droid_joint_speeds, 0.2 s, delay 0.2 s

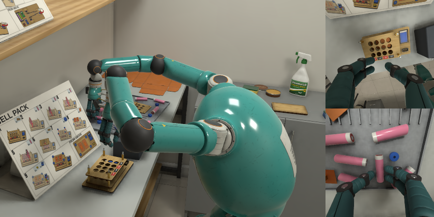R joints 116 53 -81 63 98 -88 -50, 650 -203 28, 2 1 -100, 8 100 1, 22, tips 0 -20 145, 12 19 147, -12 19 147. L joints 125 85 -68 119 -67 104 -45, 418 244 167, 3 7 -100, -34 -94 -8, 22, tips 0 20 145, 12 -19 146, -12 -19 146. Torso joints 381. Base. Camera 28 1426 858, 17 -90 -41, -98 -21 6

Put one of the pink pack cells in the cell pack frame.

[-0.02, 0.00, 0.00, 0.00, -0.01, 0.02, 0.00, 0.83, 0.000, 0.000, 0.000, 0.000, 0.000, 0.000, 0.000, 0.000, 0.000, 0.00, 0.00, 0.00, 0.00, 0.00, 0.00, 0.00, 0.82, 0.000, 0.000, 0.000, 0.000, 0.000, 0.000, 0.000, 0.000, 0.000, 0.000, 0.000, 0.000, 0.00]
